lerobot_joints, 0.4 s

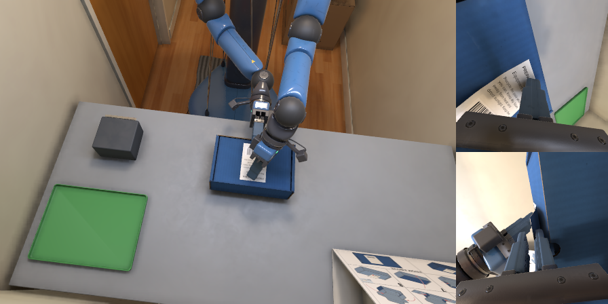R joints -40 16 71 -85 -41 -2, 649 70 103, 100 -2 -9, -9 1 -100, 14. L joints -9 38 65 12 -74 -112, 744 67 96, 46 -27 -85, 73 -44 53, 0. Torso joints 696. Base. Camera 1047 -11 896, -41 0 -91, -11 99 5
{"right_j1.pos": -39.7, "right_j2.pos": 16.2, "right_j3.pos": 71.5, "right_j4.pos": -85.1, "right_j5.pos": -40.7, "right_j6.pos": -1.8, "right_grip.pos": 15, "left_j1.pos": -8.9, "left_j2.pos": 38.0, "left_j3.pos": 65.5, "left_j4.pos": 12.0, "left_j5.pos": -73.6, "left_j6.pos": -112.5, "left_grip.pos": 0, "t1.pos": 696.2, "forward.pos": 0.0, "left.pos": 0.0, "turn_left.pos": 0.0}

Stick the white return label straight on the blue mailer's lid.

{"right_j1.pos": -40.0, "right_j2.pos": 14.7, "right_j3.pos": 73.8, "right_j4.pos": -83.6, "right_j5.pos": -41.1, "right_j6.pos": -3.9, "right_grip.pos": 32, "left_j1.pos": -8.8, "left_j2.pos": 38.1, "left_j3.pos": 64.8, "left_j4.pos": 12.1, "left_j5.pos": -73.3, "left_j6.pos": -112.6, "left_grip.pos": 0, "t1.pos": 696.0, "forward.pos": 0.0, "left.pos": 0.0, "turn_left.pos": 0.0}
